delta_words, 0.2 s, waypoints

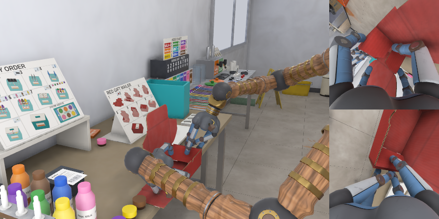R 128 554 1235, -40 91 -7, -65 -23 72, 0, tips 0 28 161, 32 5 190, -2 37 191, -32 4 190. L 6 565 1060, 31 54 78, -23 84 -49, 96, tips 0 43 179, 80 0 181, 0 -73 179, -83 -3 179. Base. Camera 1377, 0 29 96, 100 0 0

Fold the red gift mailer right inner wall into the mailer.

R left 2 down 5 away 2 tipaway 2 ccw 3 tipleft 2t500501499i497498499m501493498r499500500 L down 2 tipaway 1 tipright 1 open 6t500506501i495501500m500500499r507503500 B500500500
